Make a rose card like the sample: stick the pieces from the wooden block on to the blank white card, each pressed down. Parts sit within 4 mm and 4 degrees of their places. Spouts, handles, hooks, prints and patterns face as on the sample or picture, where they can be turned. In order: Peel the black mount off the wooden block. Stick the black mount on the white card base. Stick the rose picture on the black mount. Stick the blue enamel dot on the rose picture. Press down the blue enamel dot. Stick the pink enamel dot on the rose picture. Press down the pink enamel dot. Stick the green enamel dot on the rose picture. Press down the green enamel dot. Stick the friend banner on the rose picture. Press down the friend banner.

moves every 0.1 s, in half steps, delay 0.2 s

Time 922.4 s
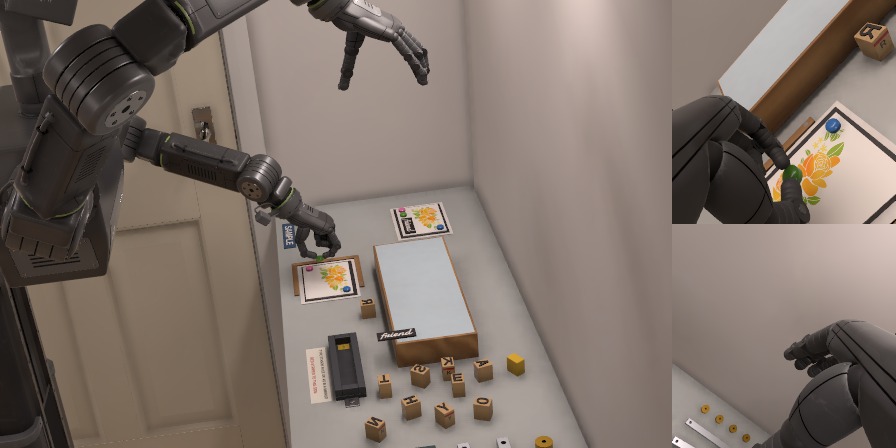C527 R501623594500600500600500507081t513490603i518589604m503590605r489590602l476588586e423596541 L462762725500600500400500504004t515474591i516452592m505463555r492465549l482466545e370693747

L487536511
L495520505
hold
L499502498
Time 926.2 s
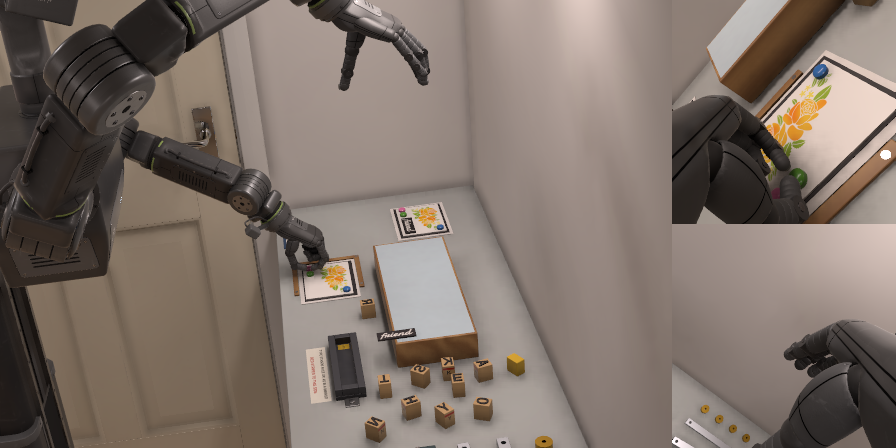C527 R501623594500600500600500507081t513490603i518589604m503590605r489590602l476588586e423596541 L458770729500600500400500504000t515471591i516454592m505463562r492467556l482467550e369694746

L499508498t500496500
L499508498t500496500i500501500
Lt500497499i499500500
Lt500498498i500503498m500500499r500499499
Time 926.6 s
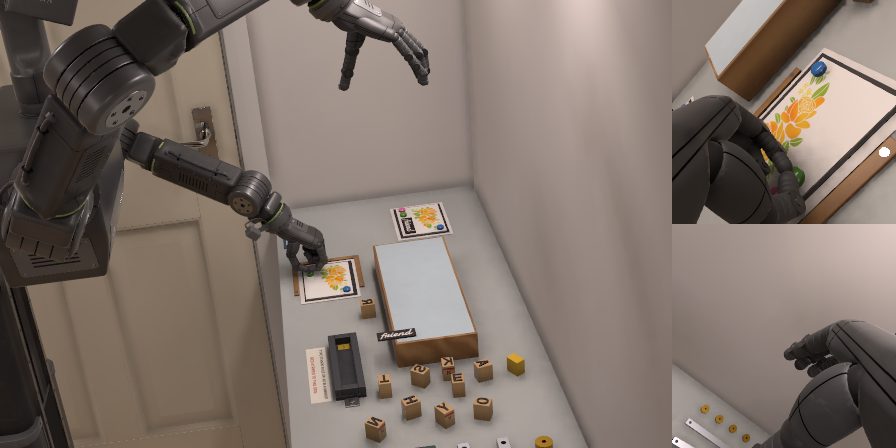C527 R501623594500600500600500507081t513490603i518589604m503590605r489590602l476588586e423596541 L458771729500600500400500504000t515467591i516457592m505463562r492467556l482467550e369695746

Lt501497498i501504498m500500497r500500497l500500498
hold
L498502499m500500497
Lm500500497r500500498l500500498
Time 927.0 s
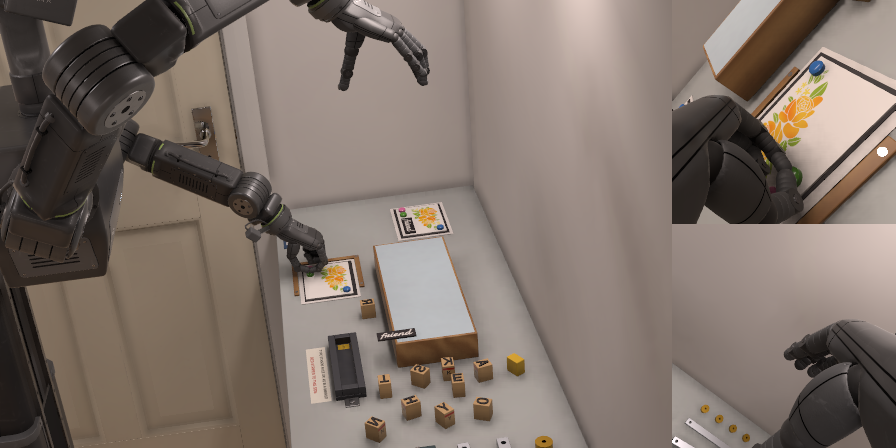C527 R501623593500600500600500507081t513490603i518589604m503590605r489590602l476588586e423596541 L458771728500600500400500504000t514466590i516458591m506463560r492466554l482467549e369695745

Lr500500498
Lm500500497r500500498l501500498
Lr500500498l501499498
Lm500500498
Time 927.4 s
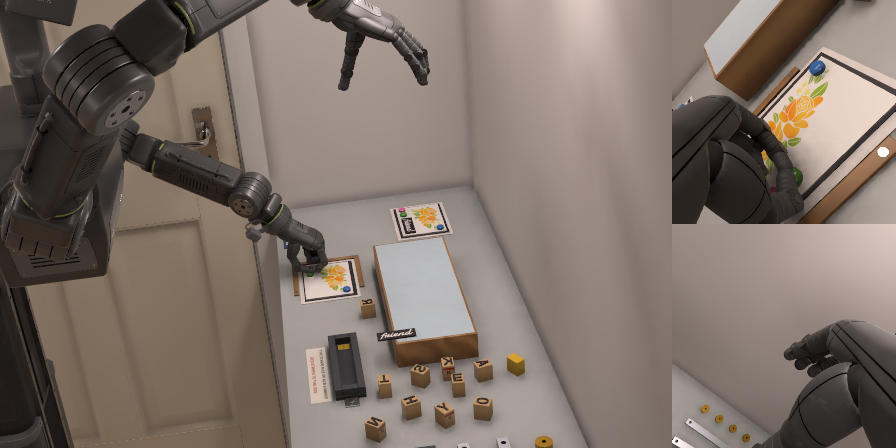C527 R501623593500600500600500507081t513490603i518589604m503590605r489590602l476588586e423596541 L458771728500600500400500504000t515466590i517458591m506463556r492467551l482467546e369695745

L498504499r499499499l500499499
hold
Lr500499499
Lr500499499l500500499
hold
Lr500499499
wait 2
L499494498499504502500t500498499i500501499r500500501l500500501
L499484496499508502500t500505501i499493501m500500503r500501502l501501502
L503468490500516500500t499513501i498484501m500501506r500501505l500501504
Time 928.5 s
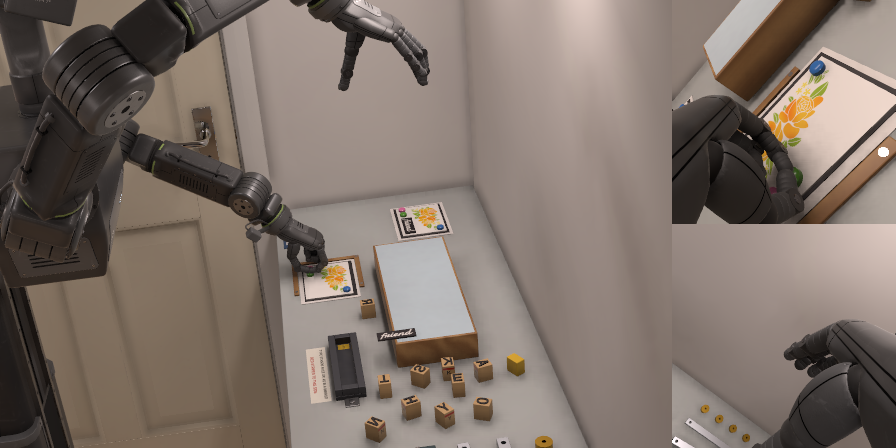C527 R501623593500600500600500507081t513490603i518589604m503590605r489590602l476588586e423596541 L458771728500600500400500505000t515467590i517458591m506463555r492465548l482466544e369695746

L504454485500522500500t499515501i497482501m500501506
L510446472500530500500m500500505
L517444459500536500500t500506500r500500502l500500501
L528450443500542500500l500500501
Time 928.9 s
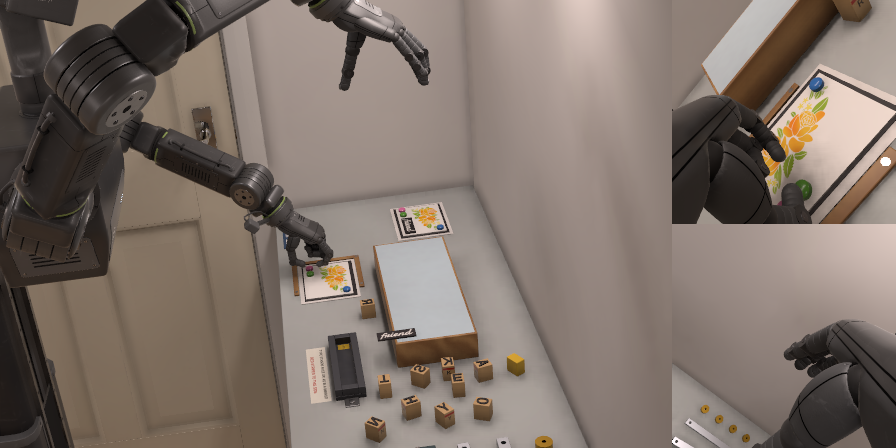C527 R501623594500600500600500507081t513490603i518589604m503590605r489590602l476588586e423596541 L459765726500600500401500517016t514481591i514440592m506464561r492466553l482467548e372688750

L534460428498544499500r500500502l500500501
L540472415498546499500l500500501
L544480406498548499500l501500501
L547484403500548500500
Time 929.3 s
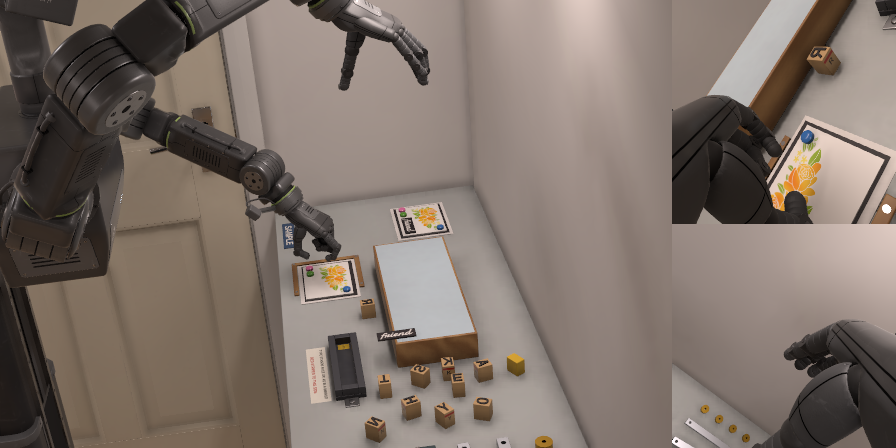C527 R501623594500600500600500507081t513490603i518589604m503590605r489590602l476588586e423596541 L466757713500600500410500544019t514483591i514438592m506464563r492466555l482467549e380687751

L547484403500548500500
L548484401500546500500
L547486403498546499500
L550486402498546499500
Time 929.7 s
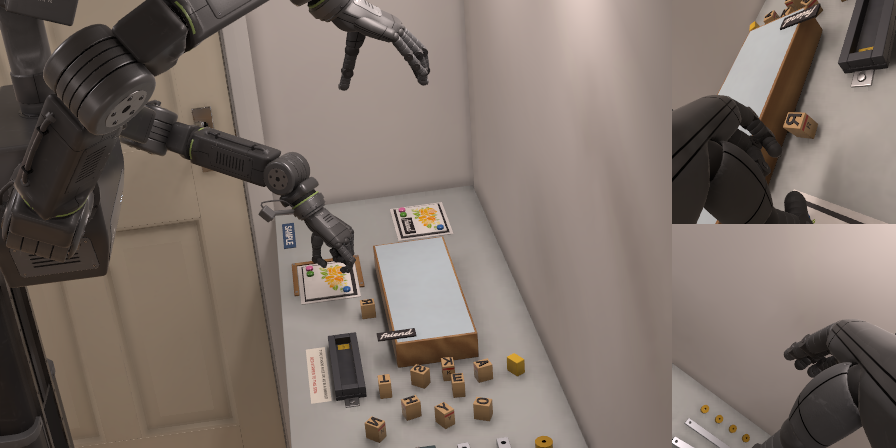C527 R501623594500600500600500507081t513490603i518589604m503590605r489590602l476588586e423596541 L473755698499600500424499565020t514483591i514438592m506464563r492466555l482467550e391695745

L547488403500548500500
L547490403501548498500
L547492403501546498500
L548494401500546500500
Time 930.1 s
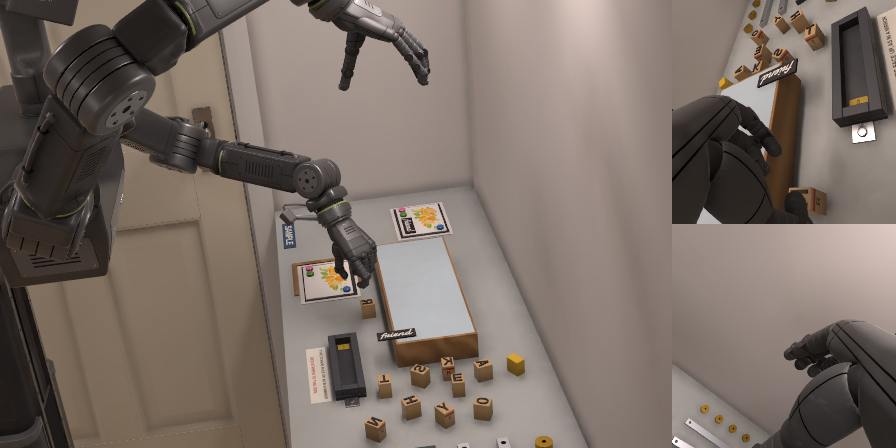C527 R501623593500600500600500507081t513490603i518589604m503590605r489590602l476588586e423595541 L483754680499600500449500586020t514483591i514438592m506464563r492466555l482467550e406702735

L547496403500546500500
L544498406498544499500
L543500412499542498500
L538506421501536498500
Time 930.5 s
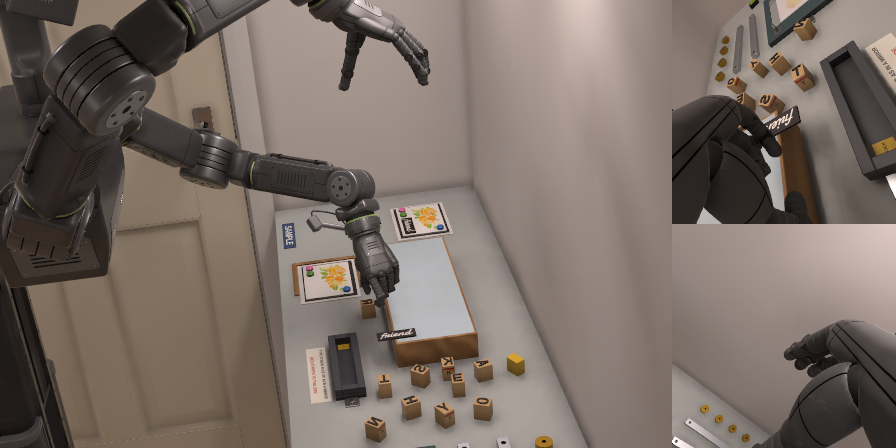C527 R501623593500600500600500507081t513490603i518589604m503590605r489590602l476588586e423595541 L491753665499600500471500596020t514483591i514438592m506464563r492466555l482467550e421704721

L533510432501530498500
L522516450500520500500
L513518466500512500500
L505514483
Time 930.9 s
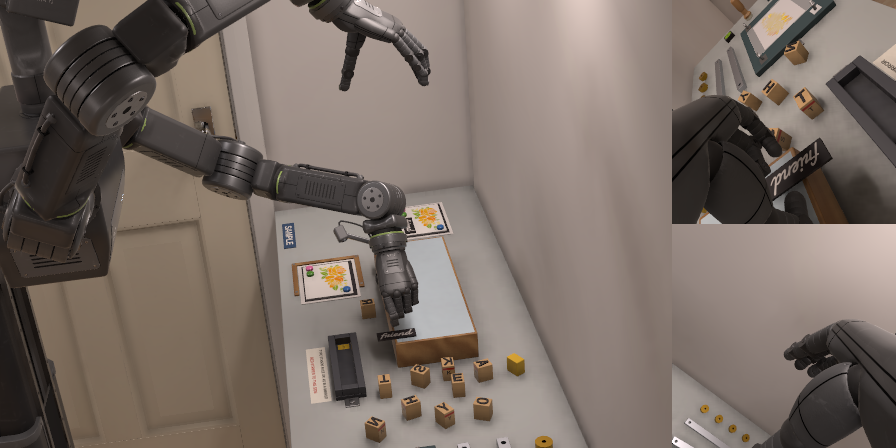C527 R501623593500600500600500507081t513490603i518589604m503590605r489590602l476588586e423595541 L497755653499600500490500600020t514483591i514438592m506464563r492466555l482467550e432703708

hold
L498500499
hold
hold
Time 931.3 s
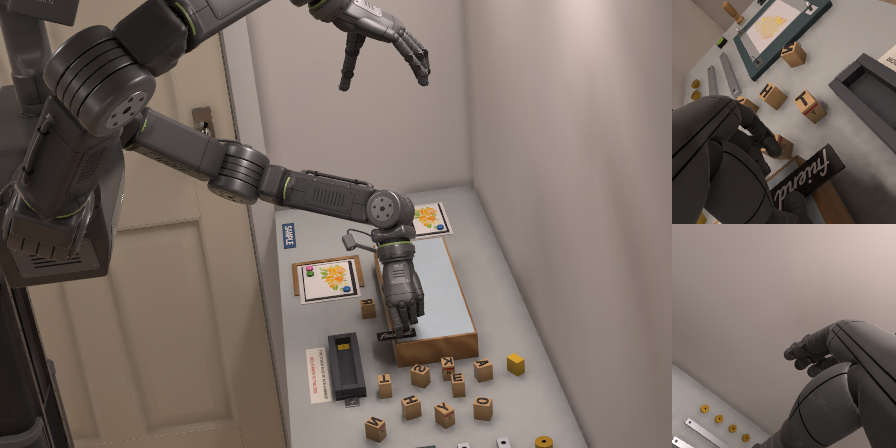C527 R501623593500600500600500507081t513490603i518589604m503590605r489590602l476588586e423595541 L498757650499600500493500600020t514483591i514438592m506464563r492466555l482467550e433703705

hold
hold
L499498502
L499500504
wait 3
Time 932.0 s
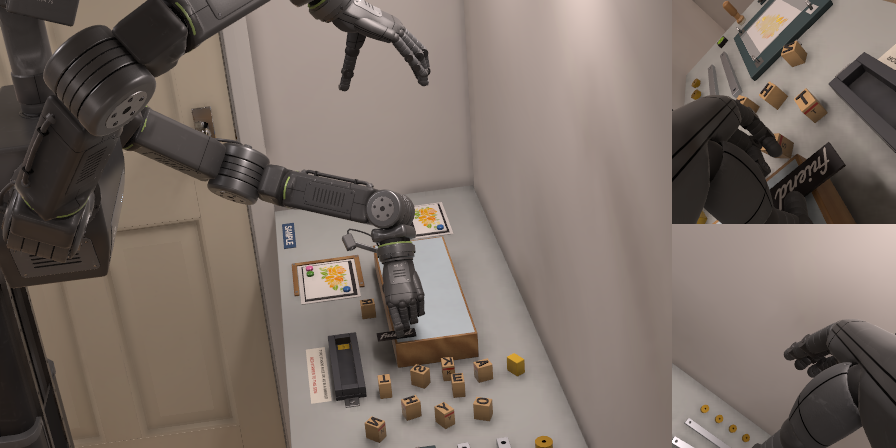C527 R501623593500600500600500507081t513490603i518589604m503590605r489590602l476588586e423595541 L498757651499600500492500600020t514483591i514438592m506464563r492466555l482467550e433703705

L498506501
L498514501
L498518501
L498516499501500498500t500497500i500503500
L498512499t501495500i501505500
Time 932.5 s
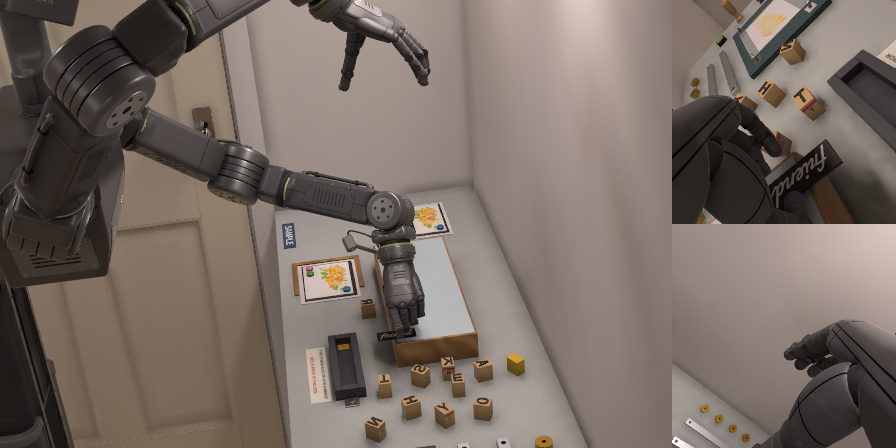C527 R501623593500600500600500507081t513490603i518589604m503590605r489590602l476588586e423595541 L498759651499600500492500600020t514483591i514438592m506464563r492466555l482467550e433703704

Li501505500
Lt500497500i501505500
Li501505500
Lt500498500i500505500
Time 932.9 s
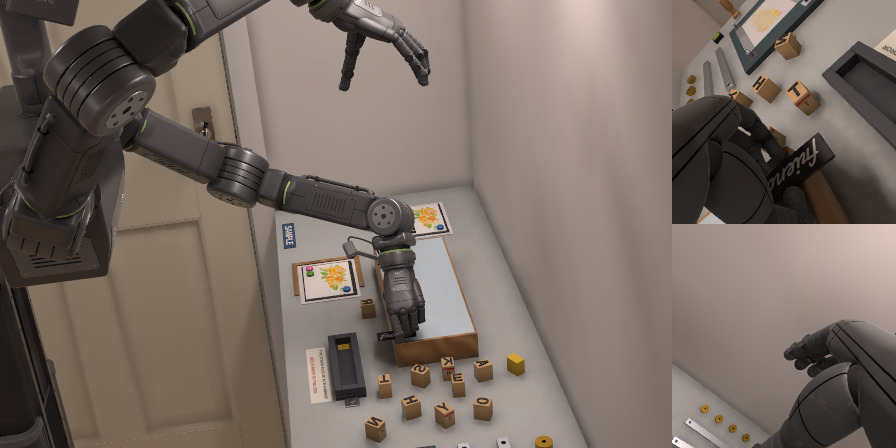C527 R501623593500600500600500507081t513490603i518589604m503590605r489590602l476588586e423595541 L498761651500600500492500600013t515479591i514443592m506464563r492466555l482467550e433704703

Lt500497500
L498500501t500497500i500500499
Lt500500499i500502499
Lt500497498i501505498m500500498r500500498l500500499
Li501506498m500500497l500500498
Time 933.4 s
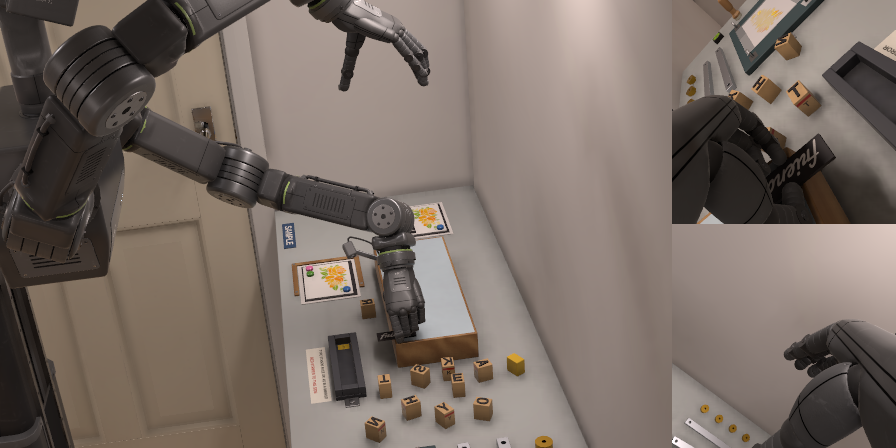C527 R501623593500600500600500507081t513490603i518589604m503590605r489590602l476588586e423595541 L498761651500600500492500600009t514477591i515446592m506464563r492466555l482467550e433704704

L498498501r500500497
L498496501m500500497l500500498
L498494501m500500497r500500498l500500498
L498492501r500500498
L498488501m500500497r500500498l500500498
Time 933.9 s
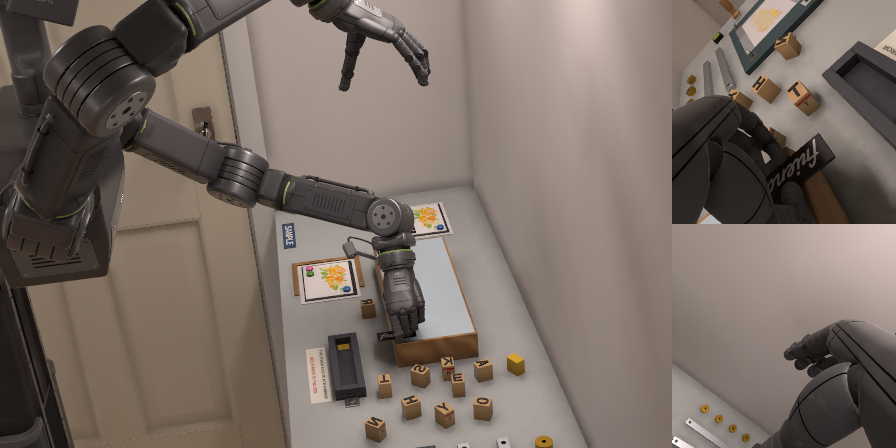C527 R501623593500600500600500507081t513490603i518589604m503590605r489590602l476588586e423596541 L498761651500600500492500600009t514477591i515447592m506464559r492466552l482467547e433704704

L498486499
L498480499r499499498l500499498
L498476499m500499498
hold
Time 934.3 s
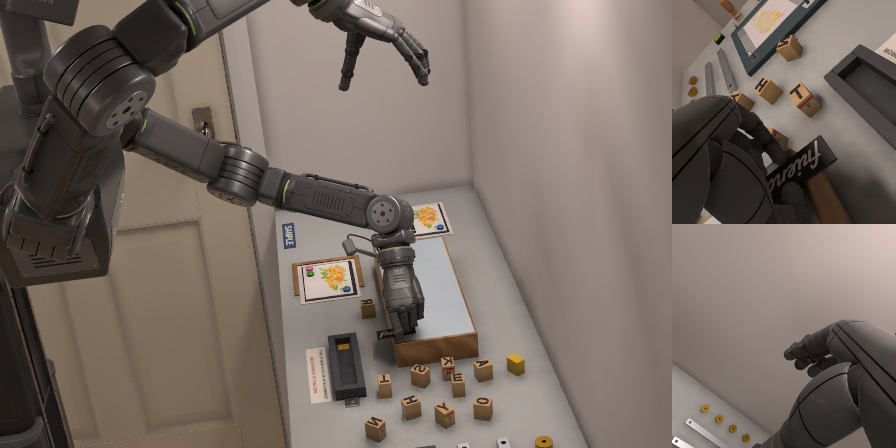C527 R501623593500600500600500507081t513490603i518589604m503590605r489590602l476588586e423595541 L498759651500600500492500600009t514477591i515447592m506463555r492466550l482467545e433703704

L498490501
hold
hold
hold
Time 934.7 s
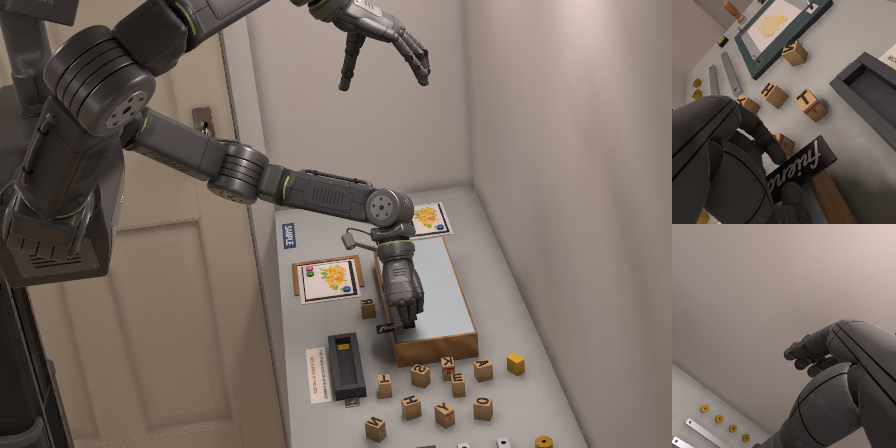C527 R501623593500600500600500507081t513490603i518589604m503590605r489590602l476588586e423595541 L498757651500600500492500600010t514477591i515447592m506462554r491465549l482466544e433703705

L494492507500506500500
L490486514498512499500
L484482522498520499500e505484518
L479484530500526500500e510476525
L472486540500534500500e510470532
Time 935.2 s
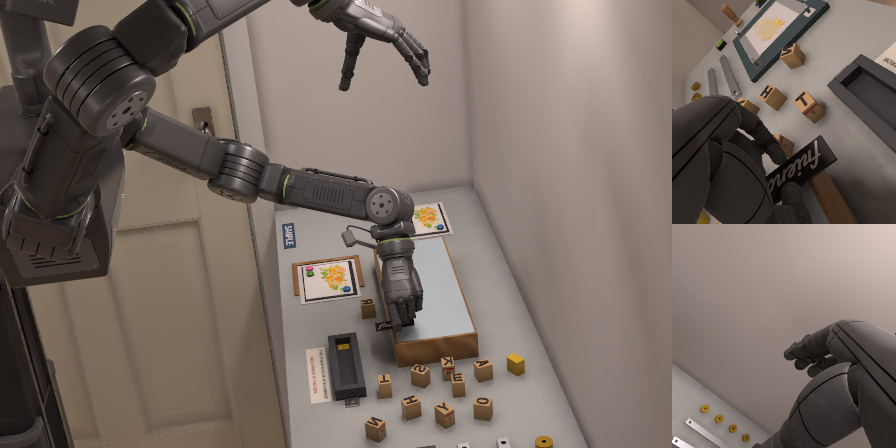C527 R501623593500600500600500507081t513490603i518589604m503590605r489590602l476588586e423595541 L497755652500600500498500600010t514477591i515447592m506462554r491465549l482466544e433702707

L468488549500538500500e507468537
L463492558499542502500e507466537
L462496562499544502500e507462537
L462498562499544502500e507460535
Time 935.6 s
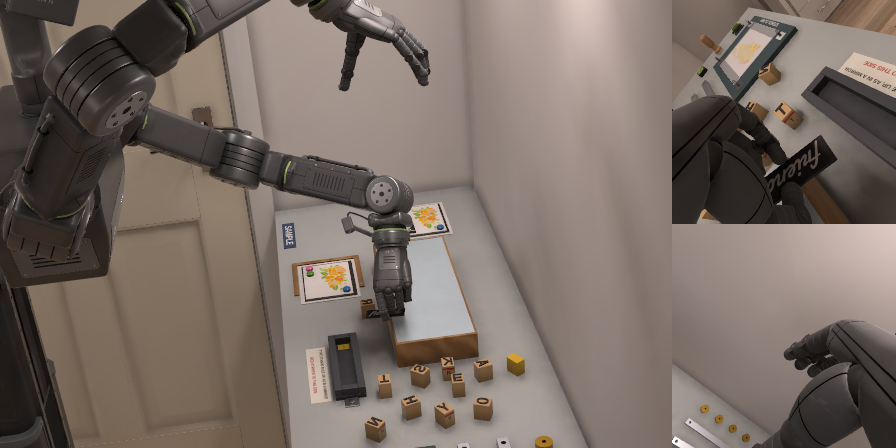C527 R501623593500600500600500507081t513490603i518589604m503590605r489590602l476588586e423595541 L493753659501600500517500599010t514477591i515447592m506462554r491465549l482466544e434697714

L460498564500544500500e508460533
L460500564500544500500e506460531
L460500564500544500500e505462528
L460502564501544502500e506460524
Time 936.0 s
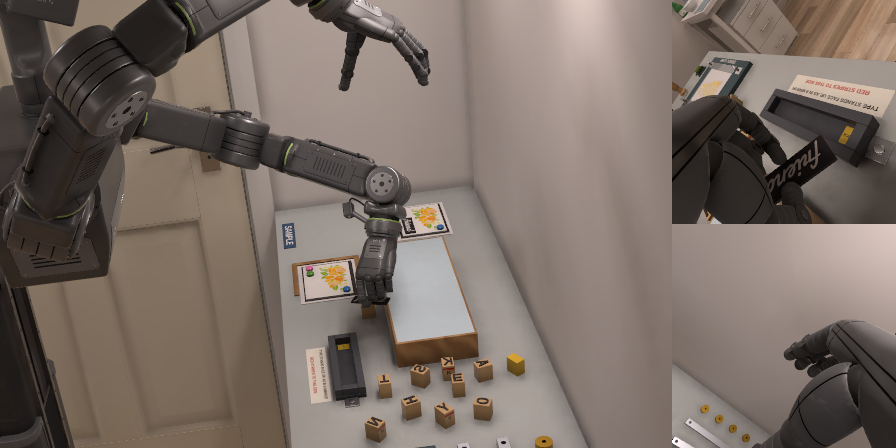C527 R501623593500600500600500507081t513490603i518589604m503590605r489590602l476588586e423595541 L487753670501600500542500591010t514477591i515447592m506462554r491465549l482466544e434690721

L460504562501544502500e511454522
L460506562499544502500e514448518
L462506562500544500500e512450516
L460506562500544500500e511454513
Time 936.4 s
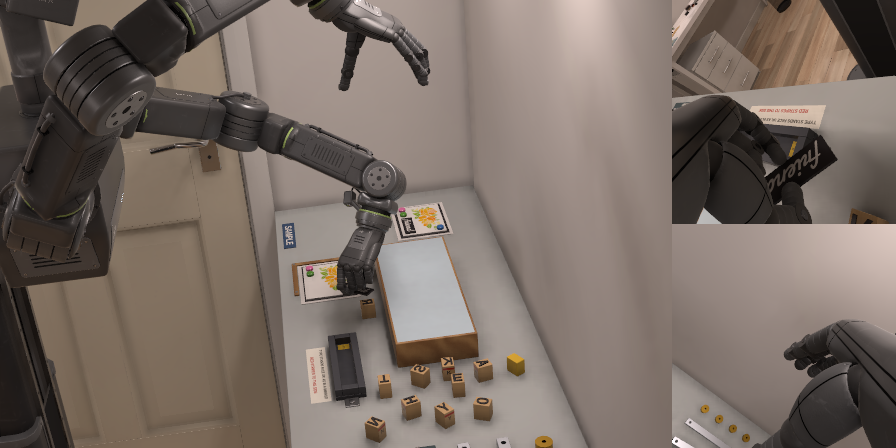C527 R501623593500600500600500507081t513490603i518589604m503590605r489590602l476588586e423596541 L479754682500600500567500574010t514477591i515447592m506462554r491465549l482466544e435682726

L460508562502544501500e510458509
L460508562502544501500e508462508
L460510562502544501500e506466508
L460510562499544502500e504470507
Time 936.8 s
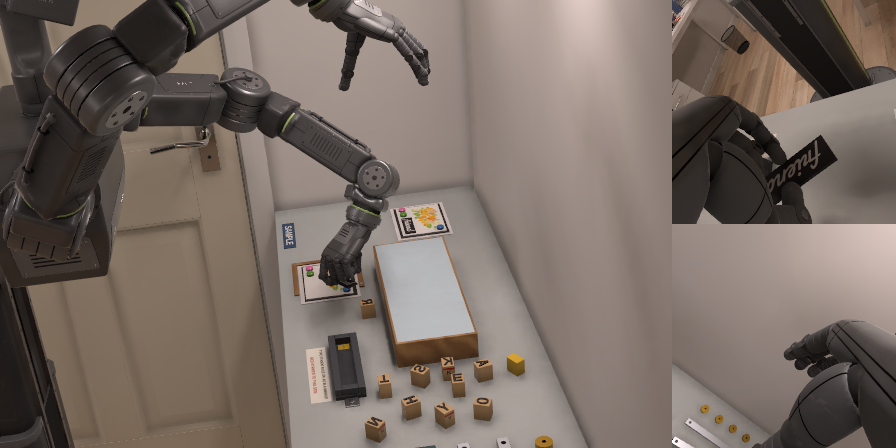C527 R501623593500600500600500507081t513490603i518589604m503590605r489590602l476588586e423595541 L473755691500600500582500557010t514477591i515447592m506462554r491465549l482466544e436674728

L460510562499546502500e505472505
L460514562500544500500e503474505
L461522560502542501500e498488506
L464536556502536501500e495504503
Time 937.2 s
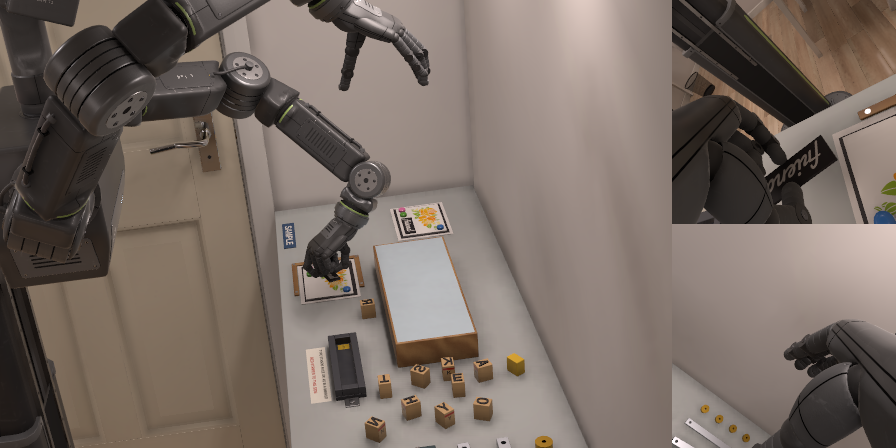C527 R501623593500600500600500507081t513490603i518589604m503590605r489590602l476588586e423596541 L467757702500600499595500532010t514477591i515447592m506462554r491465549l482466544e436668730

L468546549502530501500
L475550539500520500500
L481550526500512500500
L488538515
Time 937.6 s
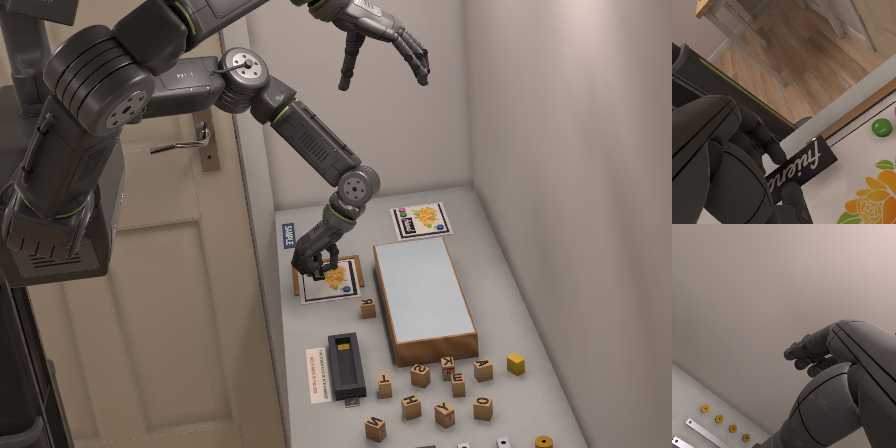C527 R501623593500600500600500507081t513490603i518589604m503590605r489590602l476588586e423595541 L461764712500600500599500512010t514477591i515447592m506462554r491465549l482466544e435670731

L494526509
hold
L498504499
hold
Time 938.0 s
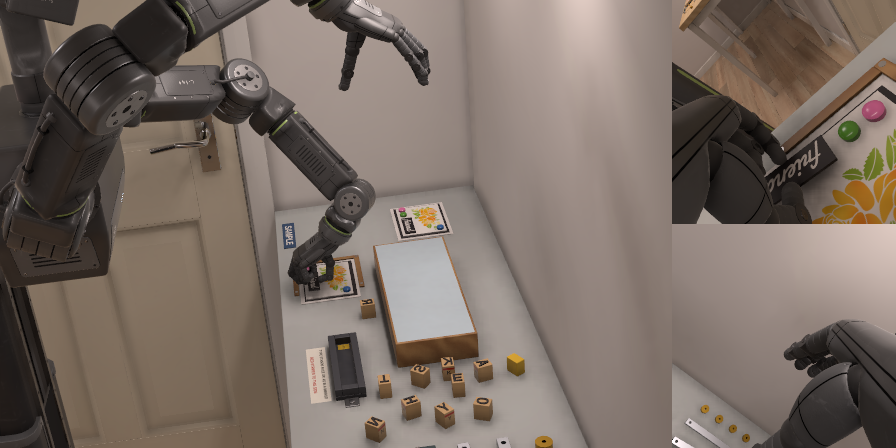C527 R501623593500600500600500507081t513490603i518589604m503590605r489590602l476588586e423595541 L459771715499600499600501508010t514477591i515447592m506462554r491465549l482466544e435674730

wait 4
L497498497
hold
hold
hold
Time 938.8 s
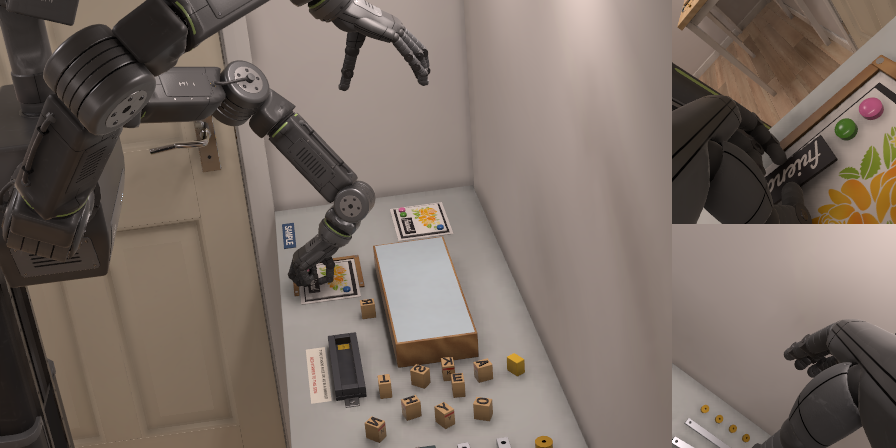C527 R501623593500600500600500507081t513490603i518589604m503590605r489590602l476588586e423595541 L459771715500600500600500508010t514477591i515447592m506462554r491465549l482466544e435674730

L498500499
L498502499500502500500
L498504499
L498508499
hold
L498504499i501504499r500499499
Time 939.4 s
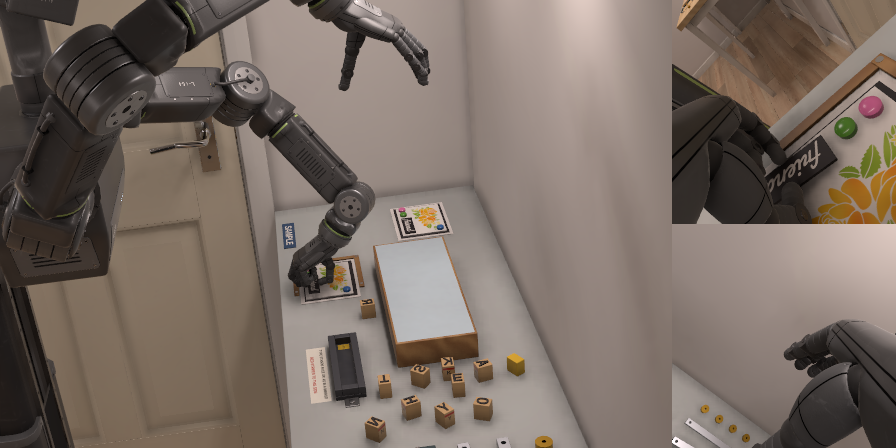C527 R501623593500600500600500507081t513490603i518589604m503590605r489590602l476588586e423595541 L459771715500600499600500508010t514477591i515447592m506462554r491465549l482466544e435675730

Lt500499500i500501500r500500499
Lt500501500i500499500r500501500
Lt500502500r500500501
Lt500503500i500497500
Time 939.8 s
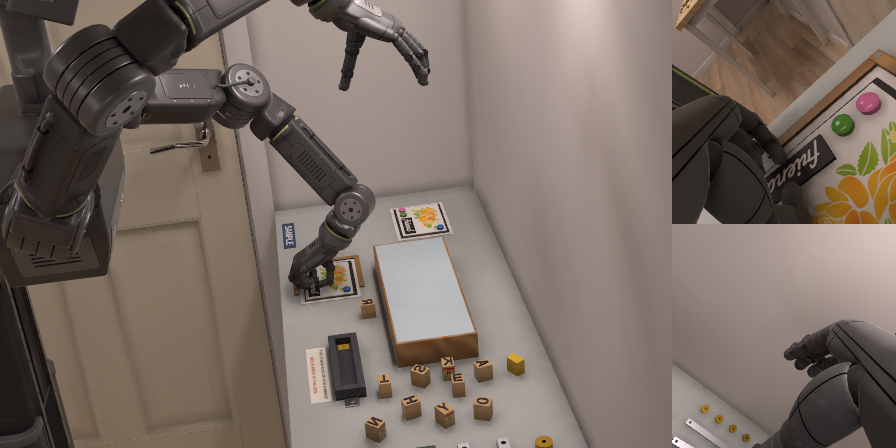C527 R501623593500600500600500507081t513490603i518589604m503590605r489590602l476588586e423595541 L459772715500600499600500508010t514477591i515446592m506462554r491465548l482466544e435675729

Lt500503500
Lt499504500i499494500m500501503r500500502l500500501
Lt500502500m500500505r500502503l501502502
Lt500501500m500501506l500501504
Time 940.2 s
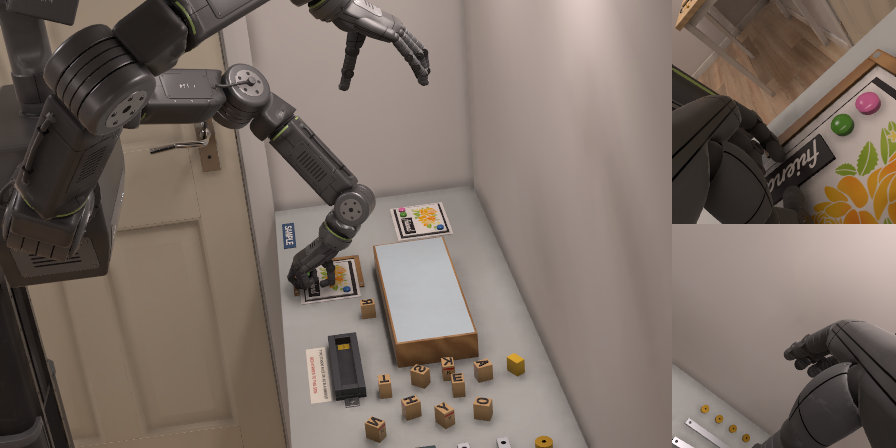C527 R501623593500600500600500507081t513490603i518589604m503590605r489590602l476588586e423595541 L459772715500600499600500508015t514481591i515443592m506463554r491465550l482466544e435675729

Lm500500505r500501503
Ll500500503
L498494499m500500502r500500502
L498490499t500497500i500503500r500500502l501500502
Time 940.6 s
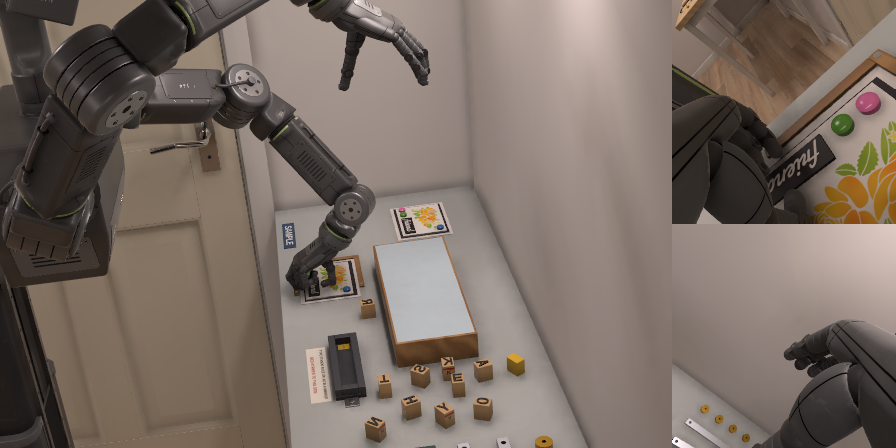C527 R501623593500600500600500507081t513490603i518589604m503590605r489590602l476588586e423595541 L459772715500600499600500508018t514482591i514439592m506463561r491467553l482467548e435675729

L498488499t501491500i501509500
L498488499t500494500i500504500l500500501
L499490498t500497499i500503498m500500499r500499499l500500499
Lt500501500i501504500m500500501r500499500l500500501
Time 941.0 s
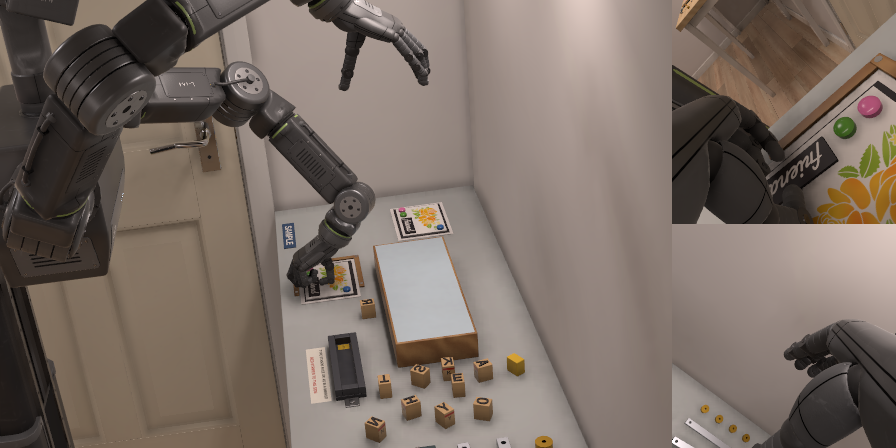C527 R501623593500600500600500507081t513490603i518589604m503590605r489590602l476588586e423595541 L459771715500600499600500508008t514476591i514445592m506464562r491467555l482467550e435674730

Lt500495500l500500501
L498500499t500498500i500504500r500500501l500500501
L498502499t500497500i500503500
L496504499t500498500
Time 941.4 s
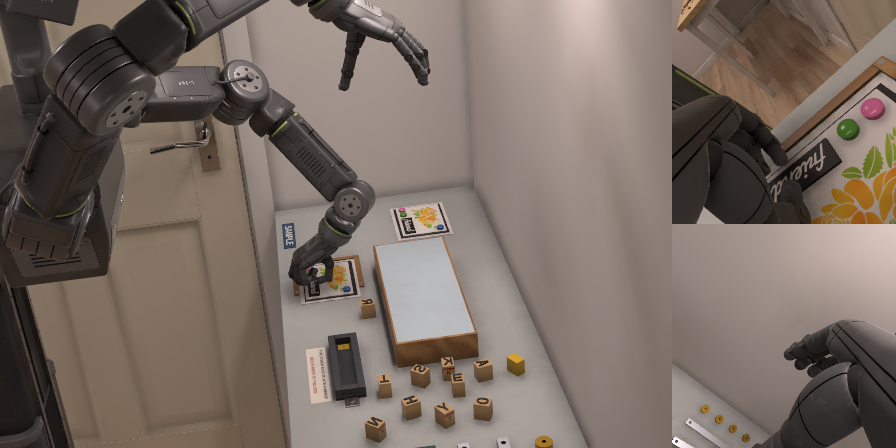C527 R501623593500600500600500507081t513490603i518589604m503590605r489590602l476588586e423595541 L459770715500600499600500508004t514473591i515449592m506464563r492466555l482467551e435674730

L496506499i500501500
L498508499t500501499i500502499
L498508499t501498498i501504498m500500498r500500499l500500498
L498508499t500500499i500501499m499500500r500501500l500500499
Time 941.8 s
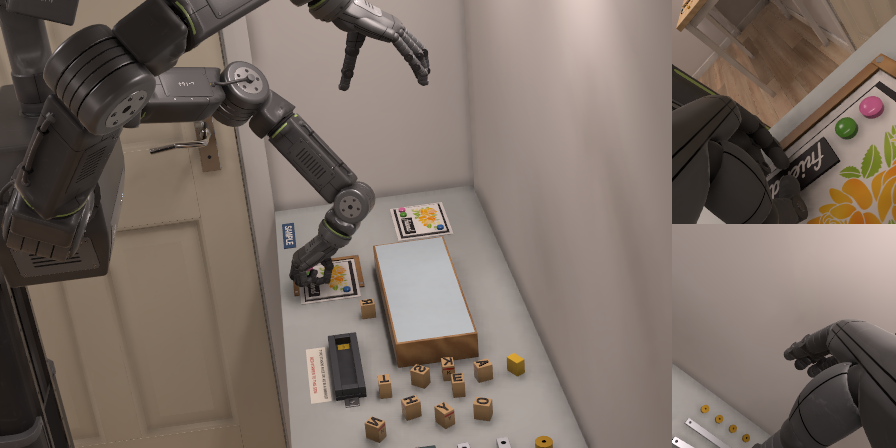C527 R501623593500600500600500507081t513490603i518589604m503590605r489590602l476588586e423595541 L459772715500600499600500508001t514471591i515451592m506464563r492466556l482467551e435675730

Lt500499501i500499501r500501500
Lt500499501m500500501r500500501
Li500497502r500499500
Li499497502
Li499497502
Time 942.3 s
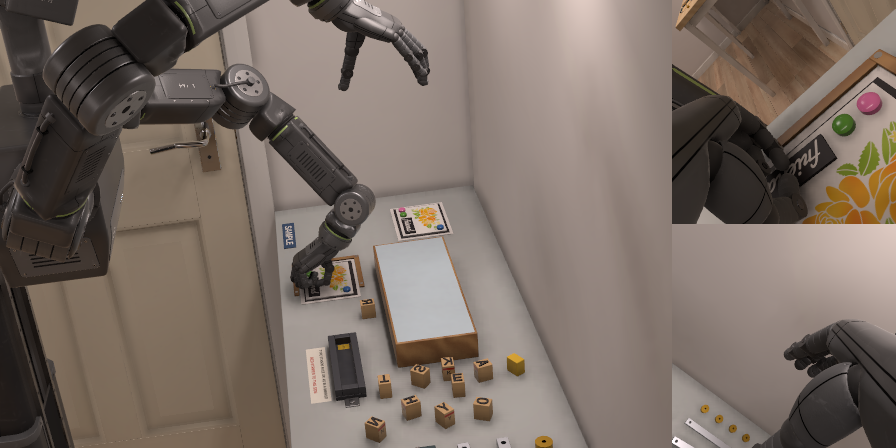C527 R501623593500600500600500507081t513490603i518589604m503590605r489590602l476588586e423595541 L459772715500600500600500508000t515470590i516453591m505464563r492466556l482467549e435676729

Li499497502
Li499496502
Lt500500501
L496500499501498498500t499507502i498489502
L496494499501494498500t499514502i497482501
L498484499501490496500t498522500i496476500e497484510
L498474499500484494500t497524500i498481500e495476517
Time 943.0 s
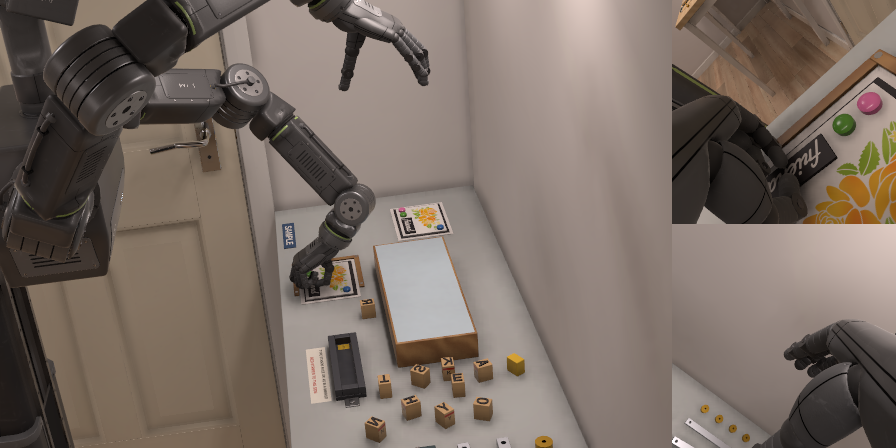C527 R501623593500600500600500507081t513490603i518589604m503590605r489590602l476588586e423595541 L459772714500600500600500509009t514475591i514443592m505464563r492466555l482467549e435675730

L500460500500478492500t498513499i499493500
L502448501501472490500t500503501i500501501
L504438501499466487500t501497501
L506430500500460485500
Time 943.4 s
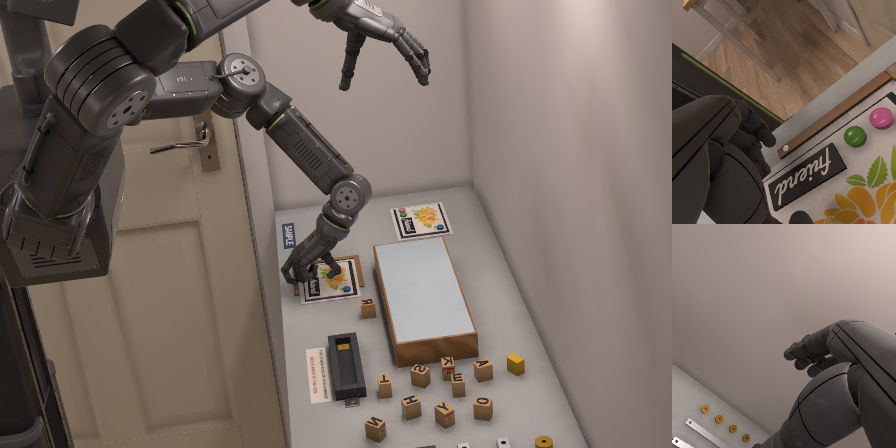C527 R501623593500600500600500507081t513490603i518589604m503590605r489590602l476588586e423595541 L460766715505600501598495521036t512495591i512428592m505464563r492466555l482467549e432670735

L510424501500458485500
L516422500500456485500
L519424499500456485500e462458533
L521426499500456485500e463460529
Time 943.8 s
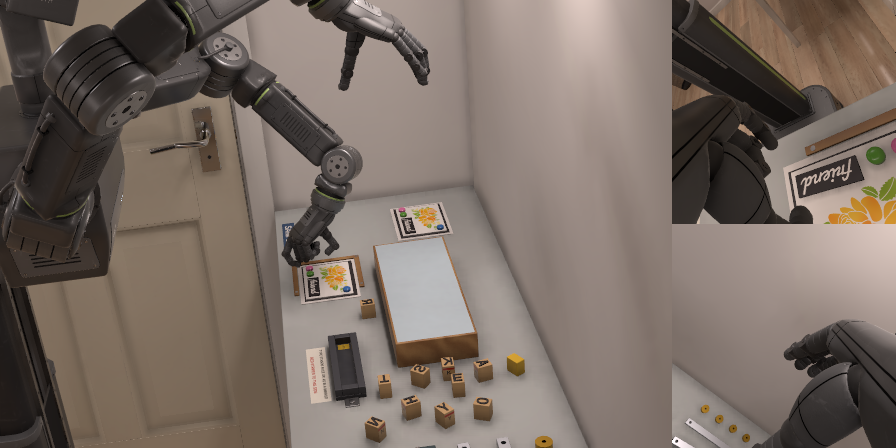C527 R501623594500600500600500507081t513490603i518589604m503590605r489590602l476588586e423595541 L462754715513599503589487544033t513492592i512429593m505464563r492466555l482467549e424662743

L519432499500460485500e464466525
L517442498499466487500e469472521
L513452499499472489500
L509462498500478492500
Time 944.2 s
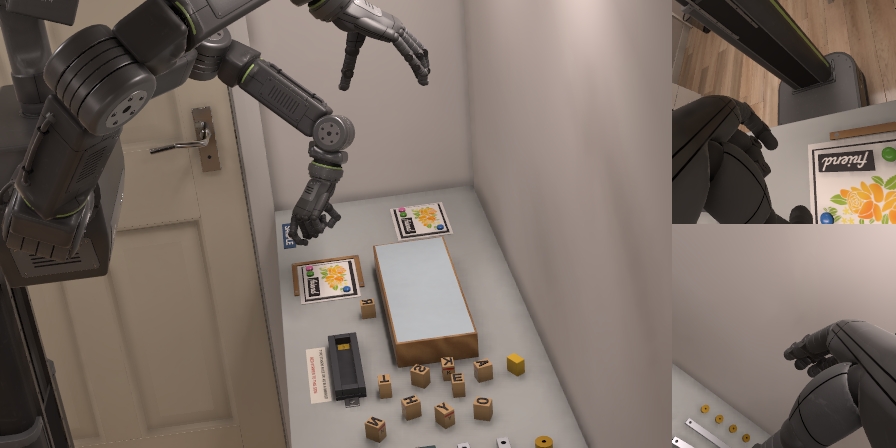C527 R501623593500600500600500507081t513490603i518589604m503590605r489590602l476588586e423595541 L466742715521598507574479564033t513492592i512429593m505464563r492466555l482467549e418655748

L506474500500486494500
L502486499
hold
hold
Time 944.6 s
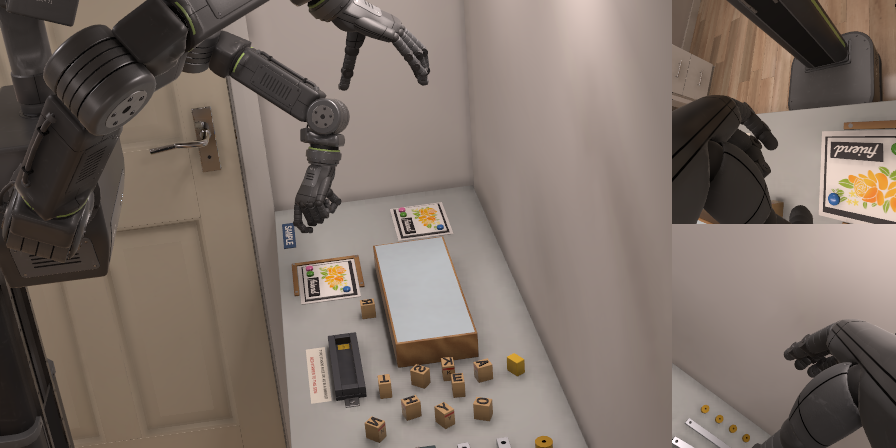C527 R501623594500600500600500507081t513490603i518589604m503590605r489590602l476588586e423596541 L468737715524597509566477571033t513492592i512429593m505464563r492466555l482467549e415653749

hold
hold
hold
hold
